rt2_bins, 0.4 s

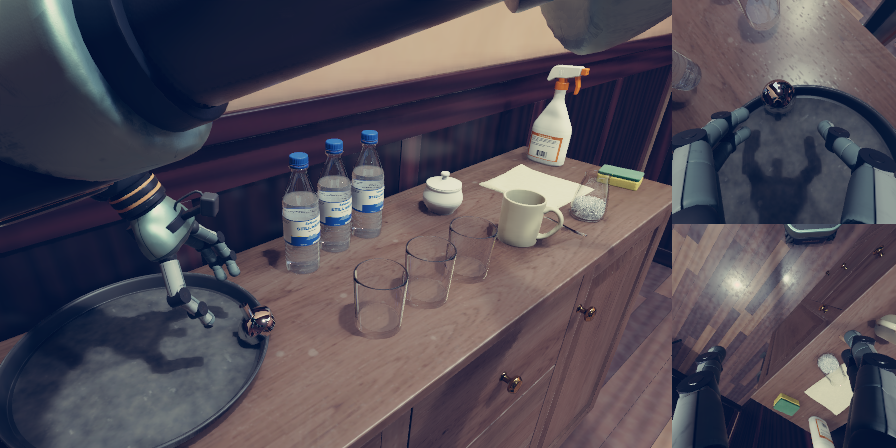R 656 -237 245, 0 0 -100, 0 100 0, 126, tips 0 -75 146, 12 74 147, -12 74 147. L 364 584 94, 9 -43 -90, -100 -4 -8, 75, tips 0 47 146, 12 -46 147, -12 -45 147. Camera -102 368 461, 87 10 -48, 11 -99 0

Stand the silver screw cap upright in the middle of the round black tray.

0 128 128 128 128 128 128 0 128 128 128 128 128 128 128 128 128 131 114 114 118 127 157 101 128 128 128 128 128 128 128 128 128
